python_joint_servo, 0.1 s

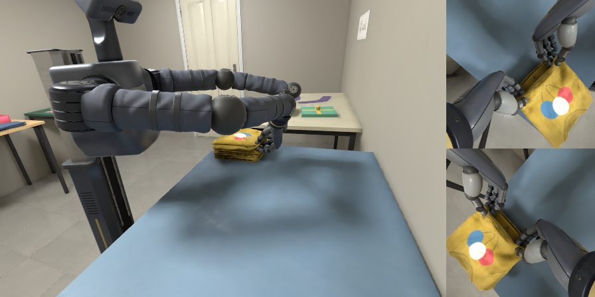R joints 82 0 -94 56 112 -69 59, 506 153 83, -75 40 -53, 63 18 -76, 2, tips 14 40 123, 21 56 125, 4 57 126, -13 51 121, -27 52 110. L joints 87 27 -106 39 120 -100 -17, 546 273 83, -84 13 -53, -39 53 75, 2, tips 18 -42 122, 21 -59 125, 4 -59 124, -13 -56 122, -28 -58 109. Torso joints 629. Base. Camera 422 -720 432, -7 92 -38, 100 4 -8
right.servo_j([1.427, -0.005, -1.634, 0.970, 1.953, -1.213, 1.037])
right.gripper.move(0.002)
right.move_thumb(0.014, 0.040, 0.123)
right.move_index(0.021, 0.056, 0.125)
right.move_middle(0.004, 0.057, 0.126)
right.move_ring(-0.013, 0.051, 0.121)
right.move_little(-0.027, 0.052, 0.110)
left.servo_j([1.512, 0.463, -1.853, 0.675, 2.086, -1.744, -0.303])
left.gripper.move(0.002)
left.move_thumb(0.018, -0.042, 0.122)
left.move_index(0.021, -0.059, 0.125)
left.move_middle(0.004, -0.059, 0.124)
left.move_ring(-0.013, -0.056, 0.122)
left.move_little(-0.028, -0.058, 0.109)
torso.move(0.629)
base.move(0.000, 0.000, 0.000)

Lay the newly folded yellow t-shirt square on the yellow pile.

right.servo_j([1.418, -0.013, -1.627, 0.941, 1.959, -1.222, 1.005])
right.gripper.move(0.000)
right.move_thumb(0.017, 0.055, 0.117)
right.move_index(0.020, 0.047, 0.122)
right.move_middle(0.004, 0.051, 0.123)
left.servo_j([1.504, 0.447, -1.855, 0.649, 2.080, -1.747, -0.305])
left.gripper.move(0.000)
left.move_thumb(0.017, -0.054, 0.117)
left.move_index(0.021, -0.050, 0.122)
left.move_middle(0.004, -0.057, 0.123)
left.move_little(-0.027, -0.058, 0.109)
